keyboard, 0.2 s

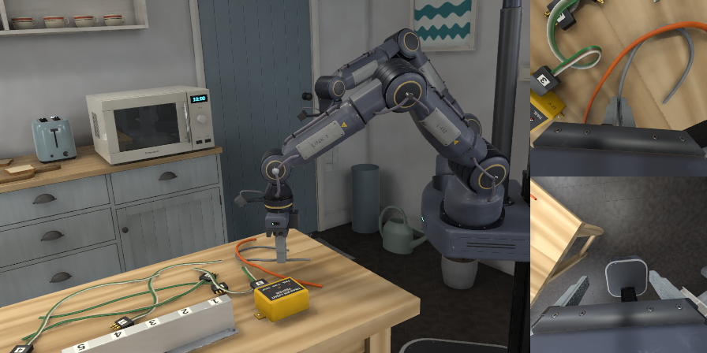R 179 355 1344, 0 100 0, 27 0 96, 110. L 7 485 999, 0 100 0, 16 0 99, 6. Camera 522, -2 28 96, 100 7 0

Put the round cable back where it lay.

L> d17 f4 w1 e7
